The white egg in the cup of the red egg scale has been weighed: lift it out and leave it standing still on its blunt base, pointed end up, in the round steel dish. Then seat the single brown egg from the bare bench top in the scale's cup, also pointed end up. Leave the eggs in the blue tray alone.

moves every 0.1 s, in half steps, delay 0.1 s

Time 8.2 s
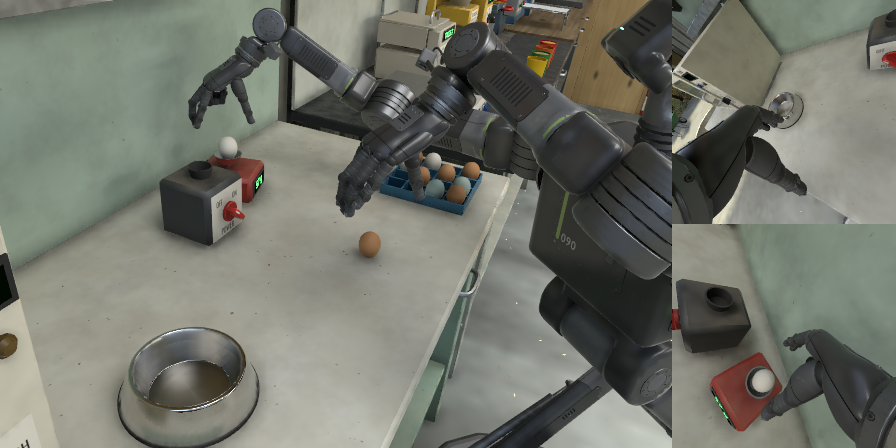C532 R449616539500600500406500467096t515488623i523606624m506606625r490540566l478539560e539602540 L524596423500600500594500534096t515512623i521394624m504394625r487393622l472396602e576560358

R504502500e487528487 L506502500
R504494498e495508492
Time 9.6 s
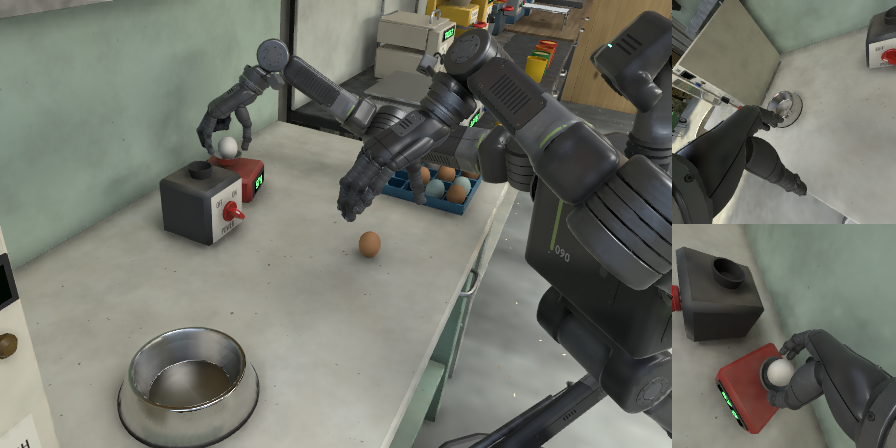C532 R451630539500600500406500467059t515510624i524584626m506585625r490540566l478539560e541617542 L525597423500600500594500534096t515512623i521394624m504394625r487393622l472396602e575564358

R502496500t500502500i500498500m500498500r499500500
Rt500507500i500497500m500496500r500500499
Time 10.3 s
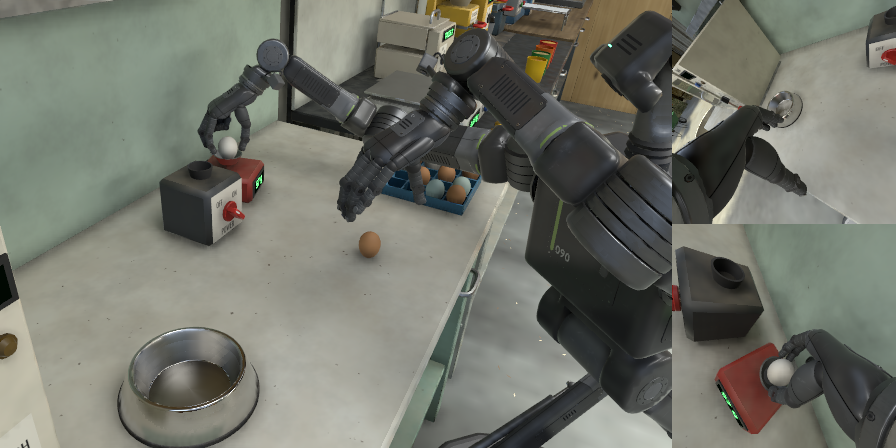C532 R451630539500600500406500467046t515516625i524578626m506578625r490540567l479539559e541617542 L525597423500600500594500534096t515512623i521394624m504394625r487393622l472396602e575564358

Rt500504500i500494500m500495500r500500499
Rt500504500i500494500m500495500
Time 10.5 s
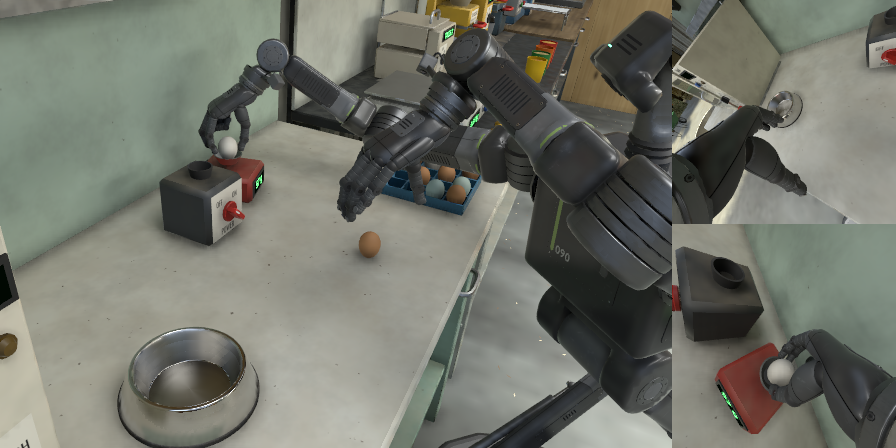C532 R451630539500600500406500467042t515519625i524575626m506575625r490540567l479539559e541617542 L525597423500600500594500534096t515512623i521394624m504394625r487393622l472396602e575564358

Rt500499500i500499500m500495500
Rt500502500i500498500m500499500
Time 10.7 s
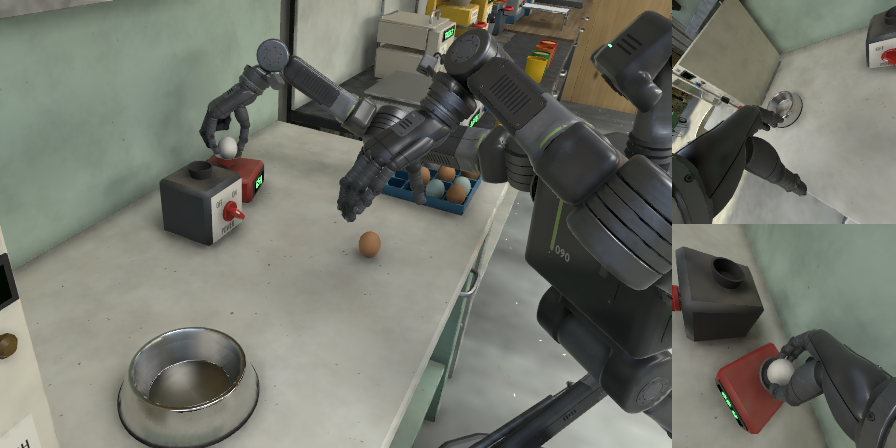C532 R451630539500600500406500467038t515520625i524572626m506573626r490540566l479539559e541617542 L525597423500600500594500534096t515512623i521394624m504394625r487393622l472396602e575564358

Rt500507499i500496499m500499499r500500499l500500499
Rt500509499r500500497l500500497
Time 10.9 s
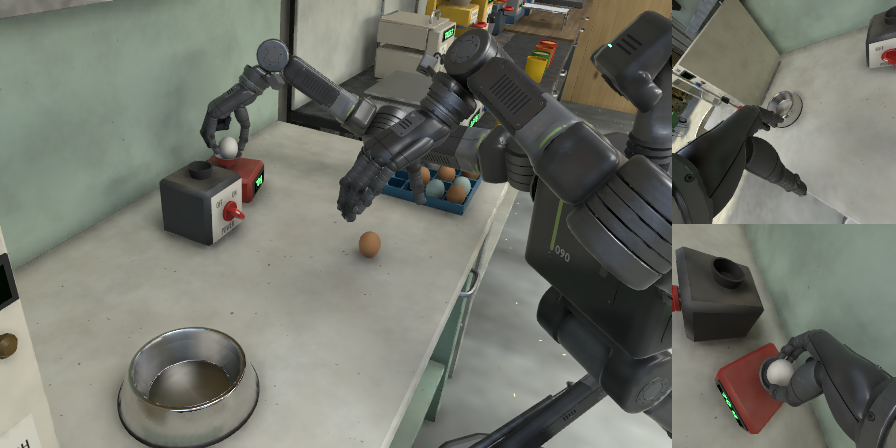C532 R451630539500600500406500467038t515518625i524572626m506571626r490540566l479539559e541617542 L525597423500600500594500534096t515512623i521394624m504394625r487393622l472396602e575564358

R504486500i499495499m500497499 L511498491
R504466500r500500497l501500497 L526498478e522482478
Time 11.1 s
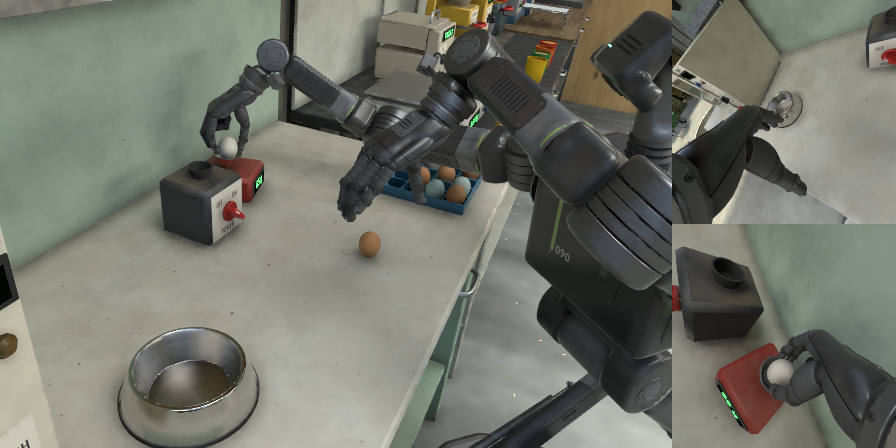C532 R451630539500600500406500467036t515520625i524571626m506572625r490540565l479539558e541617542 L525597423500600500594500534096t515512623i521394624m504394625r487393622l472396602e575564358

R504438496500498500500r500500497 L543498461e535478459
R503414488t501508498r500500497l500501498 L556496447e540484447
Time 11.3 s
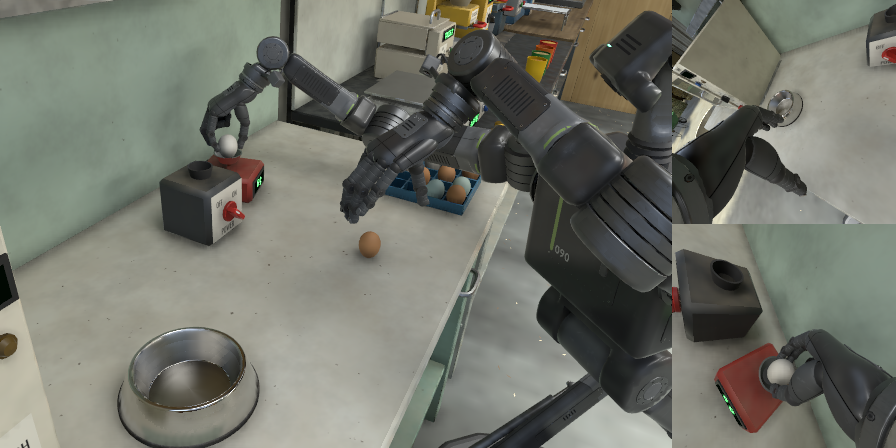C532 R451628539500600500406500467036t515520625i524571626m506572625r490540563l479539556e540616542 L526597422500600500594500534096t515512623i521394624m504394625r487393622l472396602e577563356

R506402469500498500500m500497499l500501498 L561498439
R508408443500498500500r500501498 L563498439
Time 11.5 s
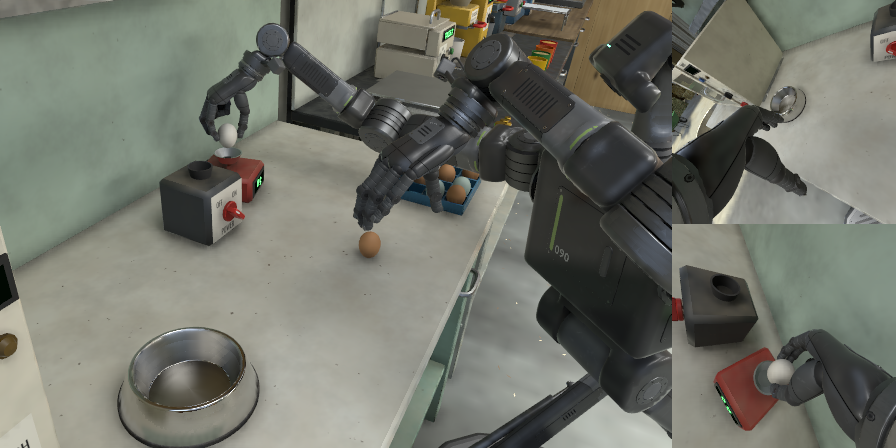C532 R451620539500600500406500466036t515520625i524571626m506571625r490540561l479540555e538611540 L532597417500600500594500534096t515512623i521394624m504394625r487393622l472396602e581561350

R508428417500496500500l500501498 L560498445e542498447
R508454395500496500500r500501498 L551496454e549486456
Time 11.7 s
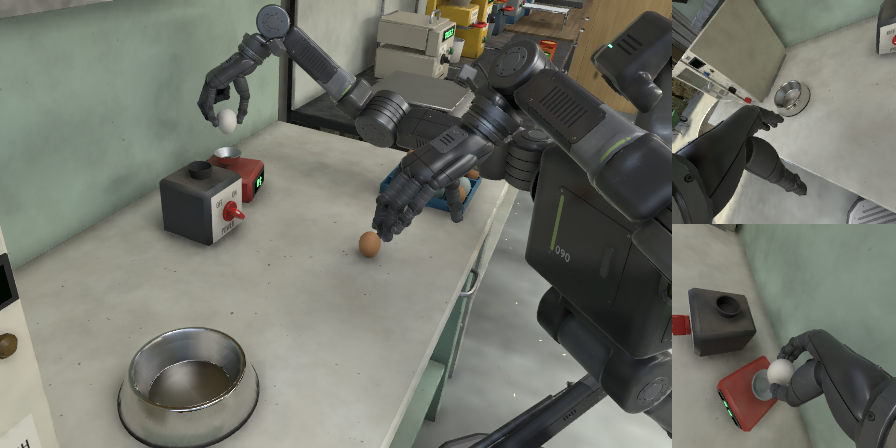C532 R451611534500600500406500465036t515520624i524571626m506571625r490540560l479540554e535606536 L538597411500600500594500534096t515512623i521394624m504394625r487393622l472396602e585561344

R511480385500496500500 L534498469e540484473
R511492379 L519498484
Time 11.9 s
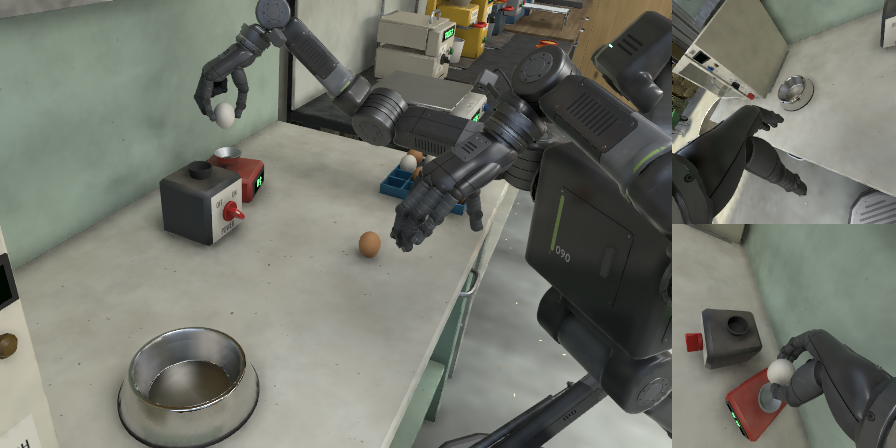C532 R452606524500600500407500464036t515520624i524571626m506571625r490541559l479541552e533605533 L543597406499600500594501534096t515512623i521394624m504394625r487393622l472396602e590560339

R511498381500496500500t502508499r499501499
R509496379500496500500
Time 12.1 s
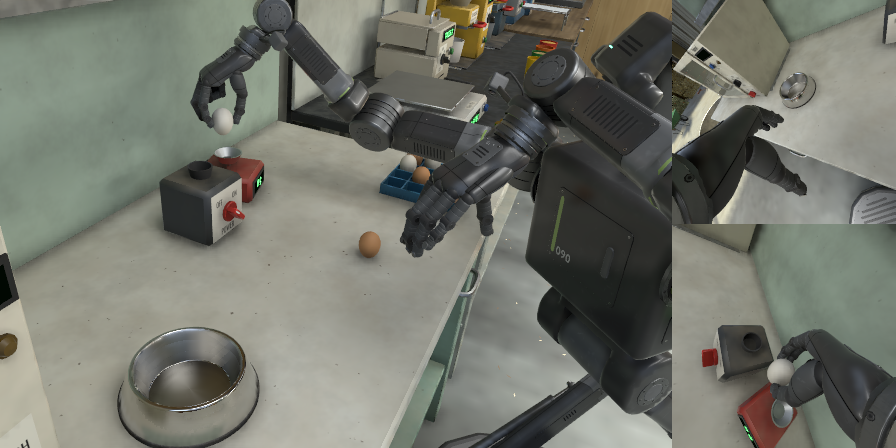C532 R453605512500600500407500463036t515520624i524571626m506571625r490541558l478541552e531607530 L545597404500600500594500534096t515512623i521394624m504394625r487393622l472396602e593559337

R511498379
R513496379500496500500
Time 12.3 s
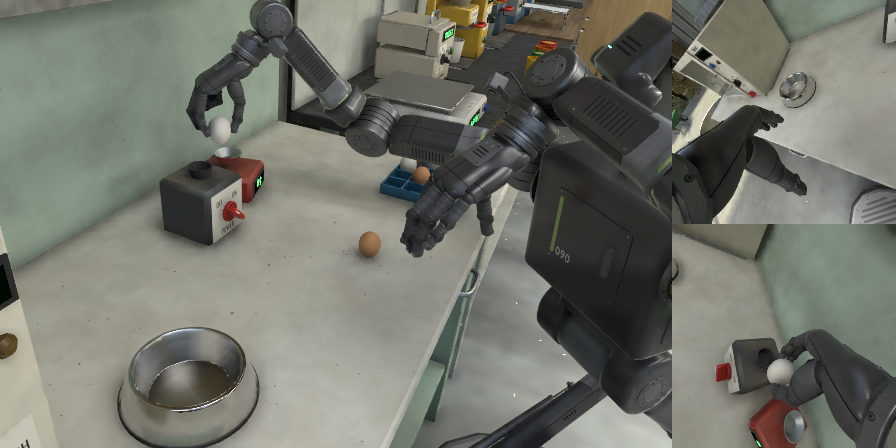C532 R453605500500600500408500462036t516520624i524571626m506571625r490542557l478541552e529609525 L545597404500600500594500534096t515512623i521394624m504394625r487393622l472396602e593559337

R513496379
R513496379498496500500
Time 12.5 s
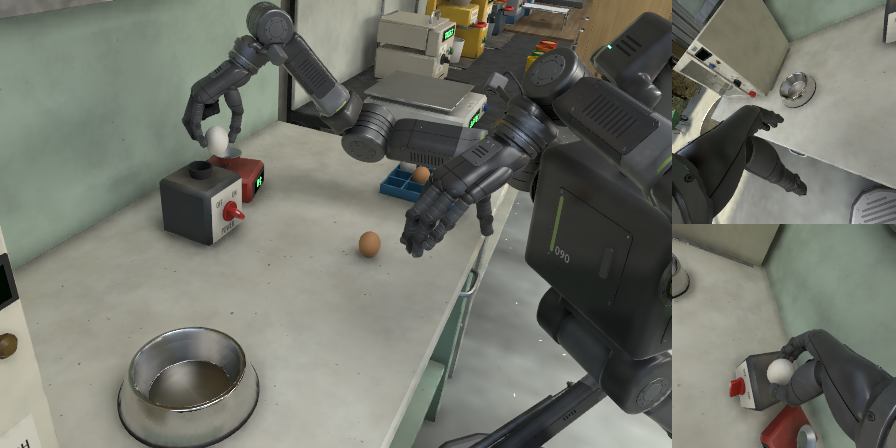C532 R454605488500600500408500461036t516520624i524571626m506571625r490542557l478541552e527610520 L545597404500600500594500534096t515512623i521394624m504394625r487393622l472396602e593559337

R511496379498496500500
R511498381500496500500e485490437
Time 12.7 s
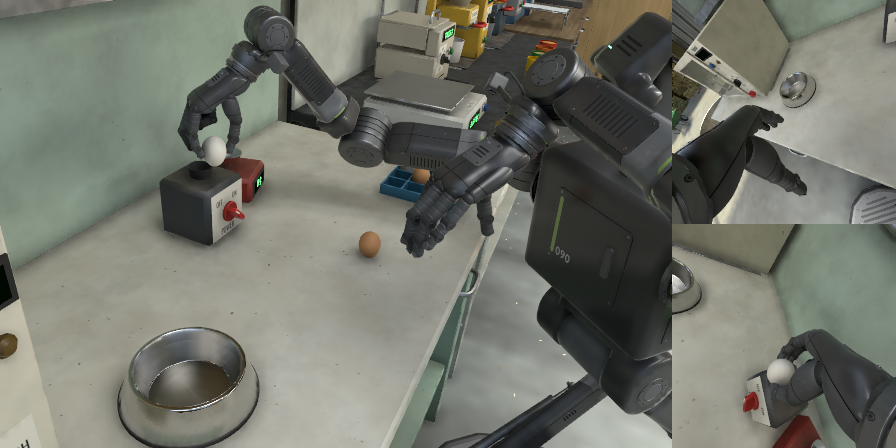C532 R455605475500600500408500460036t516520624i524571626m506571625r490542557l478541552e525610514 L545597404500600500594500534096t515512623i521394624m504394625r487393622l472396602e593559338

R511496379500496500500
R511496379t500508499r500501500
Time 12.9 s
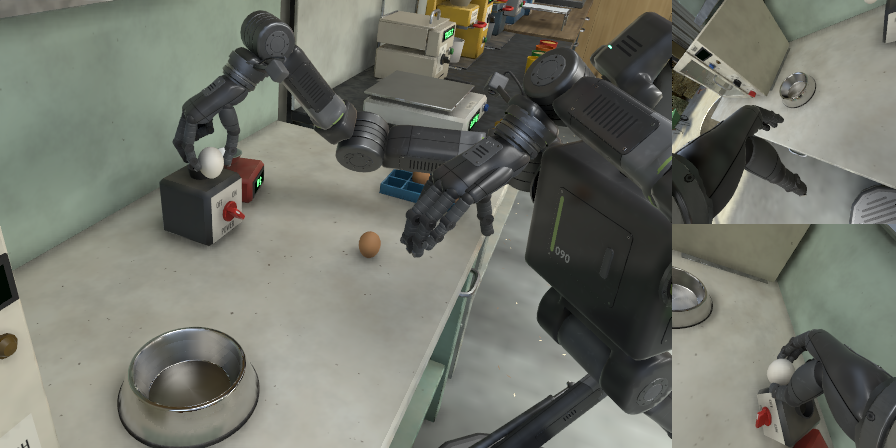C532 R456605463500600500409500458036t516520624i524571626m506571625r490542557l478541552e523609507 L545597404500600500594500534096t515512623i521394624m504394625r487393622l472396602e593559338

R512498377500496500500
R511498379
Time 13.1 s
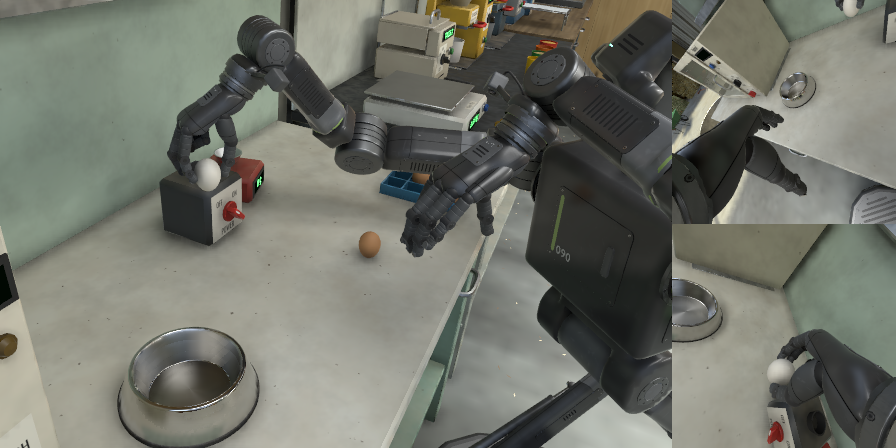C532 R457605451501600500410500457036t516520624i524571626m506571625r490542557l478541552e522608500 L545597404500600500594500534096t515512623i521394624m504394625r487393622l472396602e593558338

R511496381500496500500
R511496381
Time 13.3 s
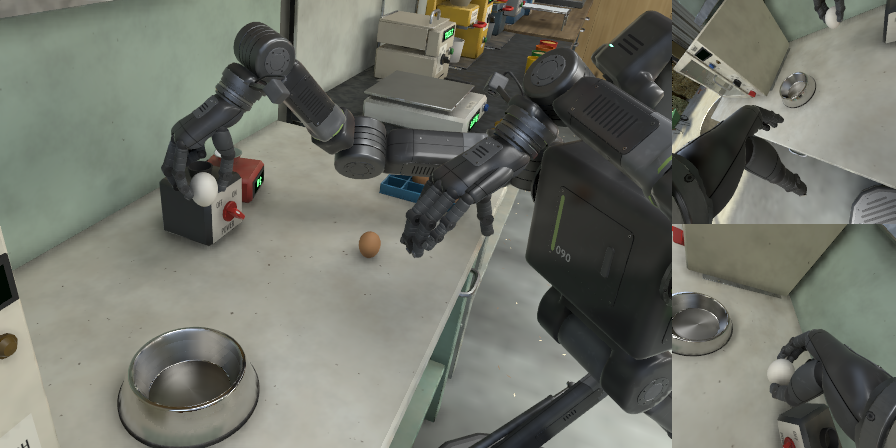C532 R457605439501600500410501456036t515520624i524571626m506571625r490543557l478541552e521606492 L545597404500600500594500534096t515512623i521394624m504394625r487393622l472396602e593558338

R511498381498496502500
R513500379498496502500
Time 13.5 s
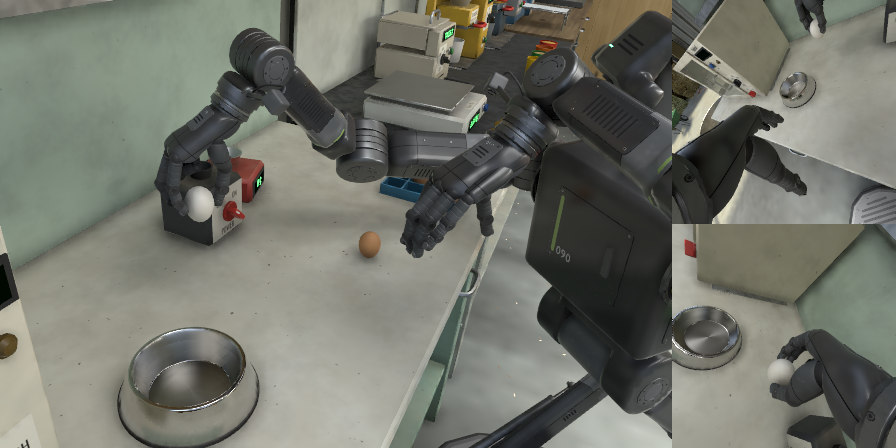C532 R458605427501600500411501455036t515520624i524571626m506571625r490543557l478541552e521604483 L545597404500600500594500534096t515512623i521394624m504394625r487393622l472396602e593558338

R511508383
R511520385500496500500
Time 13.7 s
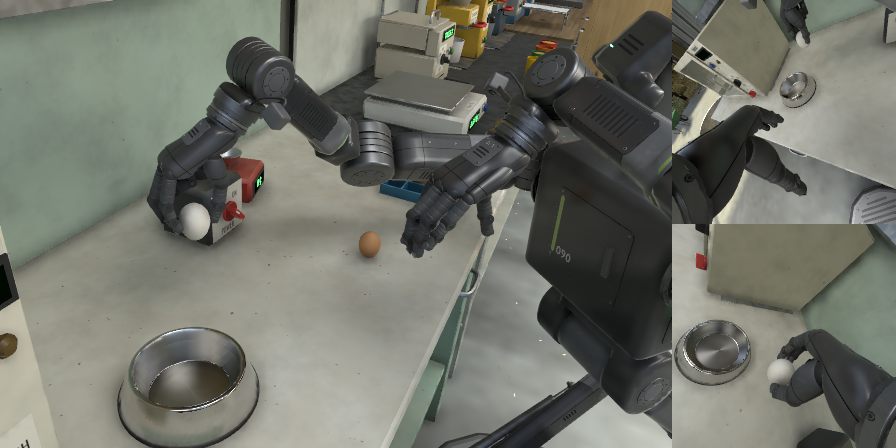C532 R459605415501600500411501454036t515520624i524571626m506571625r490543557l478541552e523601474 L545597404500600500594500534096t515512623i521394624m504394625r487393622l472396602e593558338

R510542395
R509564407500496502500e521502440
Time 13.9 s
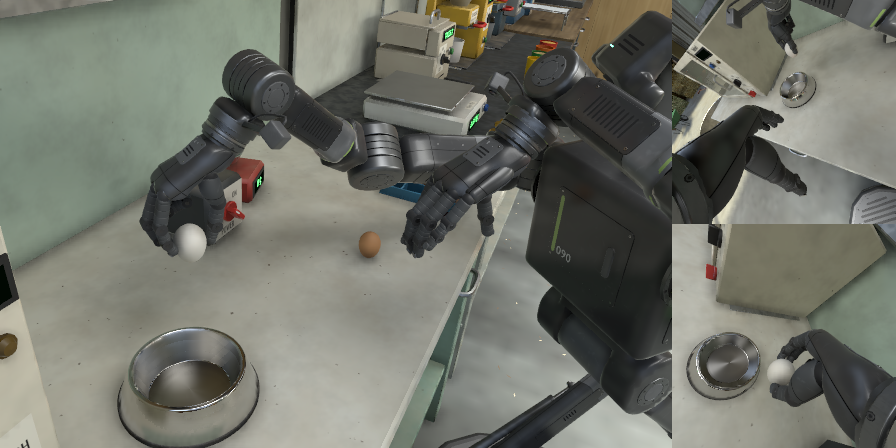C532 R460607403501600500412501453036t515520624i524571626m506571625r490543557l478541552e525598465 L545597404500600500594500534096t515512623i521394624m504394625r487393622l472396602e593558338

R506584427e512518469
R504594454498496502500e499536490
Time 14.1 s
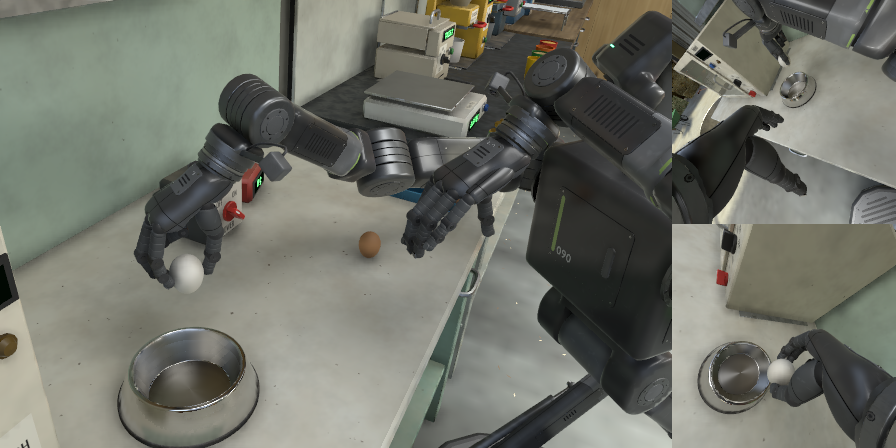C532 R461613393501600500412501452036t515520624i524571626m506571625r490543557l478541552e528598458 L545597404500600500594500534096t515512623i521394624m504394625r487393622l472396602e593558338

R504592476e494548502
R501580492
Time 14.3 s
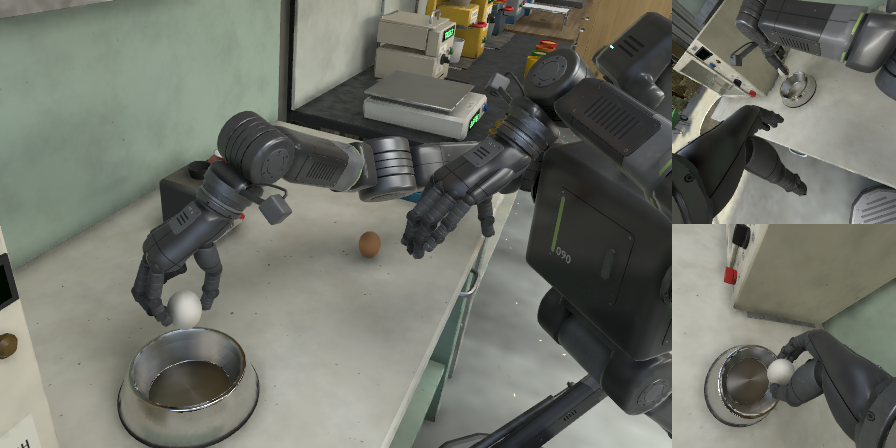C532 R461623387500600501413501451036t515520624i524571626m506571625r490543557l478541552e528601457 L545597404500600500594500534096t515512623i521394624m504394625r487393622l472396602e593559338

R502554498
R502524502
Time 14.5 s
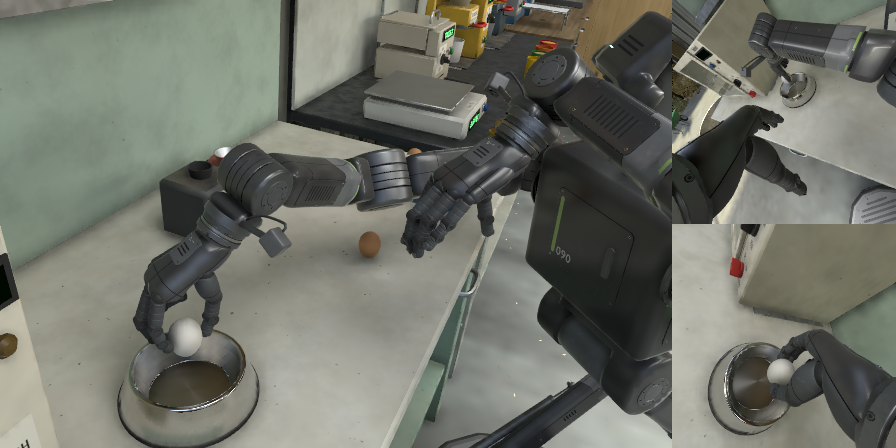C532 R461632386500600500413500450036t515520624i524571626m506571625r490543557l478541552e528606458 L545597404500600500594500534096t515512623i521394624m504394625r487393622l472396602e593558338

hold
hold
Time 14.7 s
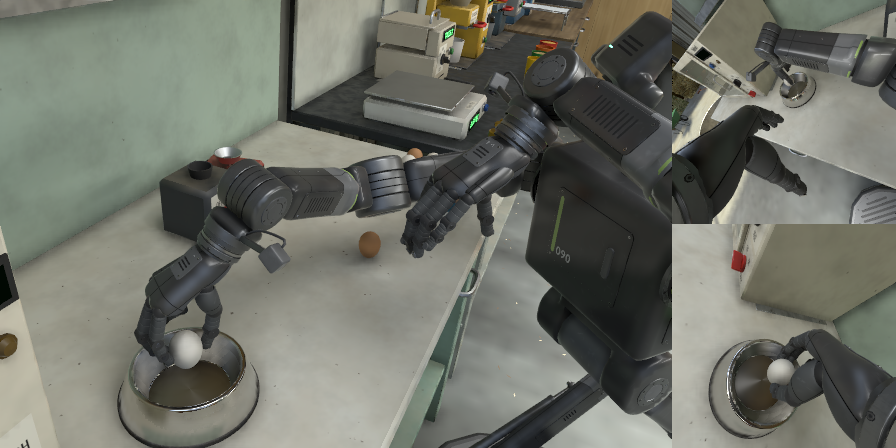C532 R461635385500600500413500450036t515520624i524571626m506571625r490543557l478541552e528609459 L545597404500600500594500534096t515512623i521394624m504394625r487393622l472396602e593558338

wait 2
R500496504
R500496506 L502496502
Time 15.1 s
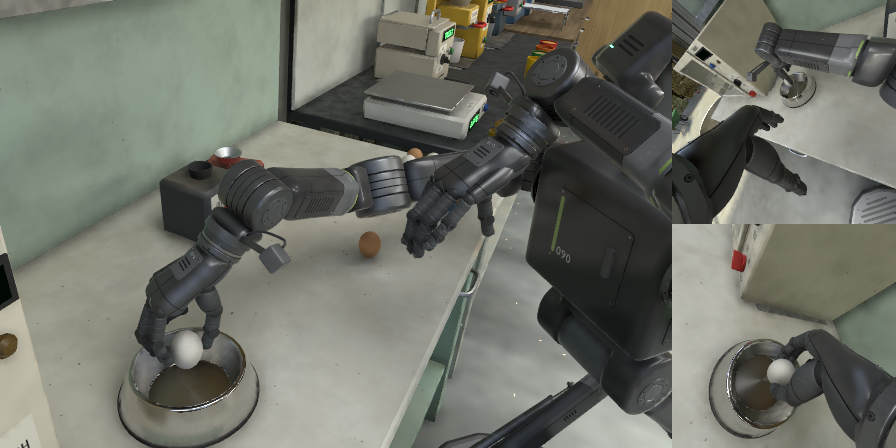C532 R461635386500600500413500450036t515520624i524571626m506571625r490543557l478541552e528609459 L545597404500600500594500534096t515512623i521394624m504394625r487393622l472396602e593558338

hold
hold
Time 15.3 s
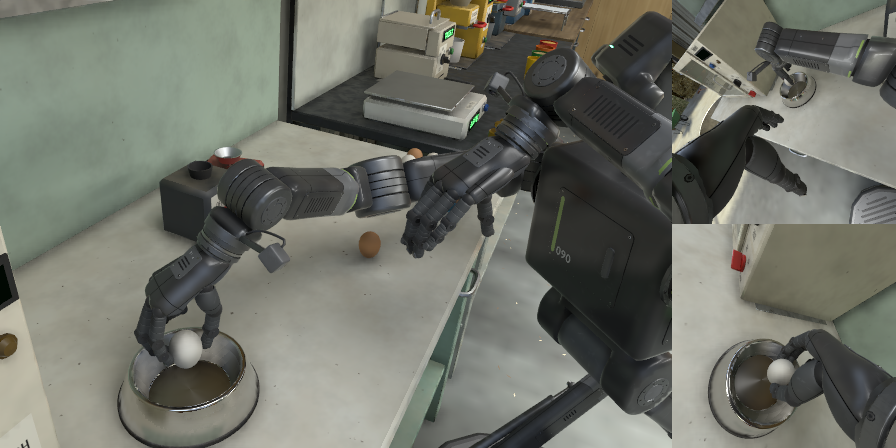C532 R461635386500600500413500450036t515520624i524571626m506571625r490543557l478541552e527609459 L545597404500600500594500534096t515512623i521394624m504394625r487393622l472396602e593558338

hold
R502518502
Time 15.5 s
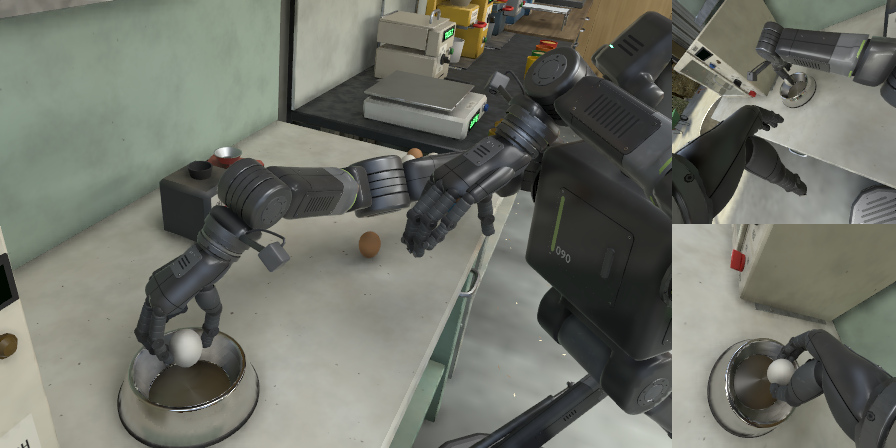C532 R461635386500600500413500450036t515520624i524571626m506571625r490543557l478541552e527609459 L545597404500600500594500534096t515512623i521394624m504394625r487393622l472396602e593558338

R504538502
R502546502
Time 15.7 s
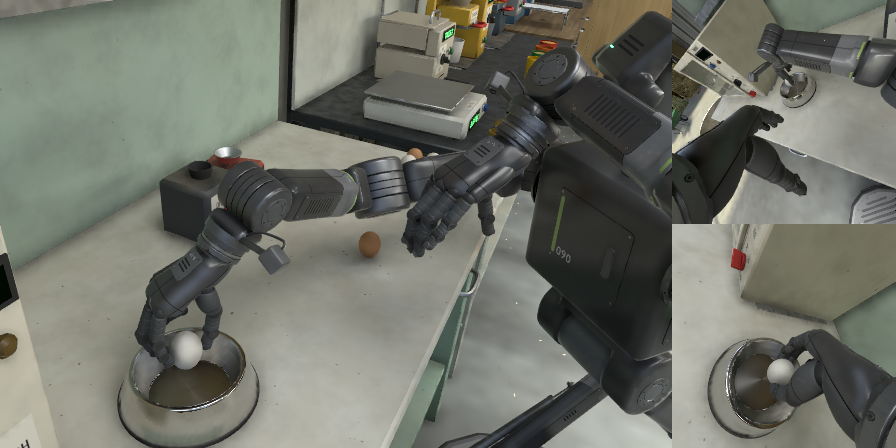C532 R461637386500600500413500450036t515520624i524571626m506571625r490543557l478541552e527610459 L545597404500600500594500534096t515512623i521394624m504394625r487393622l472396602e593558338

R502538502
R502528502
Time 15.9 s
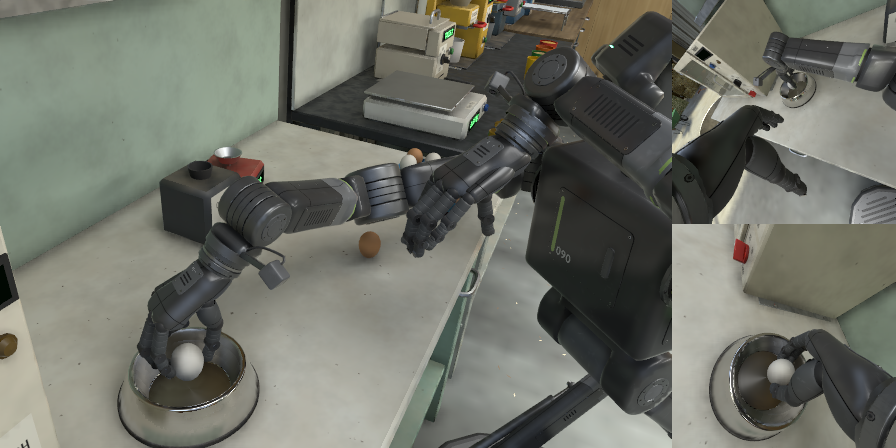C532 R461642386500600500413500450036t515520624i524571626m506571625r490543557l478541552e527613460 L545597404500600500594500534096t515512623i521394624m504394625r487393622l472396602e593558338

R502520502
R502510504
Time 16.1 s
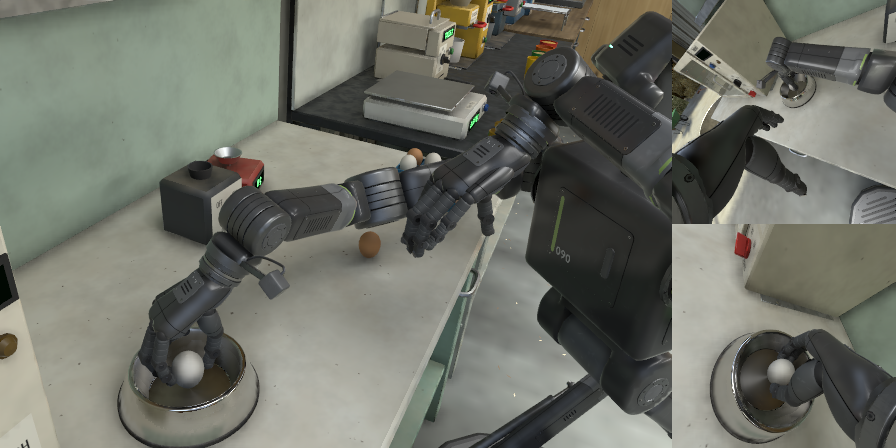C532 R461645386500600500413500450036t515520624i524571626m506571625r490543557l478541552e527615460 L545597404500600500594500534096t515512623i521394624m504394625r487393622l472396602e593558338

hold
R502498502
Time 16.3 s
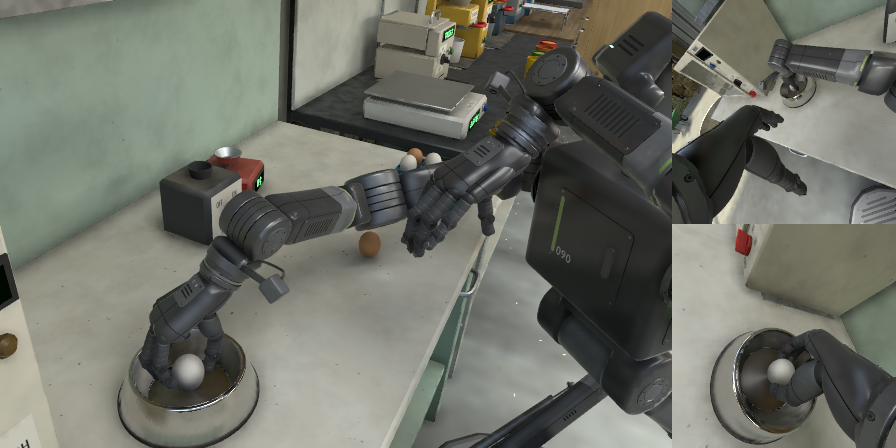C532 R461646386500600500413500450036t515520624i524571626m506571625r490543557l478541552e527616461 L545597404500600500594500534096t515512623i521394624m504394625r487393622l472396602e593558338

hold
hold
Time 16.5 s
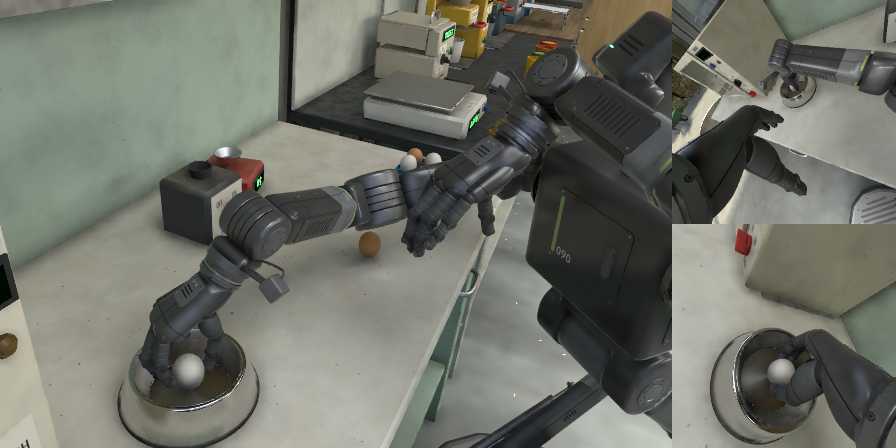C532 R461646386500600500413500450036t515520624i524571626m506571625r490543557l478541552e527616461 L545597404500600500594500534096t515512623i521394624m504394625r487393622l472396602e593558338

Rt500504500i500497500m500499500
R502500502t501500500i500499500m500499500
Rt500499500i500501500m500501500
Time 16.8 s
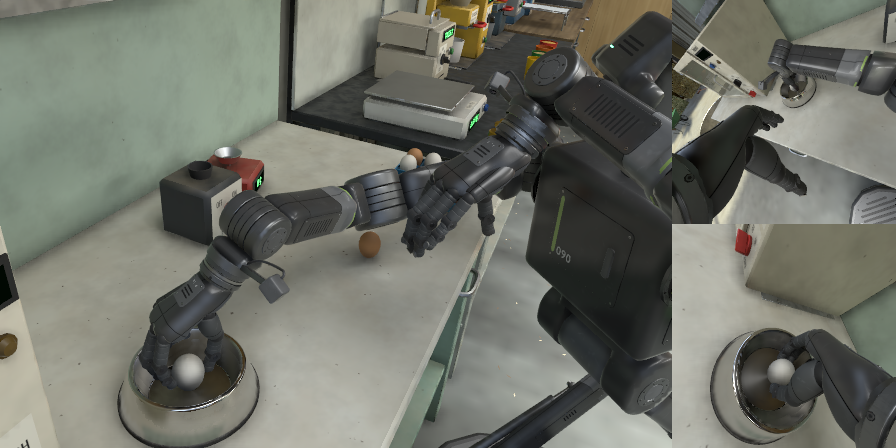C532 R461646386500600500413500450036t515520624i524571626m506571625r490543557l478541552e527616461 L545597404500600500594500534096t515512623i521394624m504394625r487393622l472396602e593558338

R502498502t500499500i500502500m500502500
Rt500498500i500503500m500503500 L502498502
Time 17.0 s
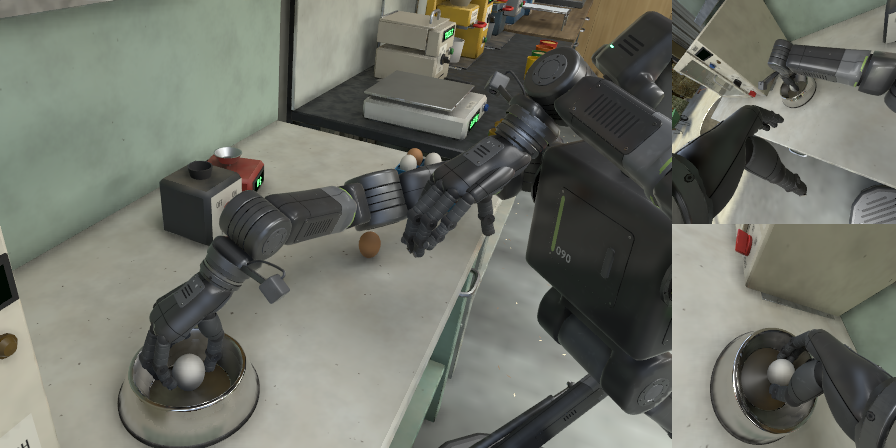C532 R461646386500600500413500450038t515519625i524572626m506572625r490543557l478541552e527616461 L545597404500600500594500534096t515512623i521394624m504394625r487393622l472396602e593558338

R502490502t500497500i500503500m500503500
R502474502t500492500i500509500m500508500r500498503l500499502
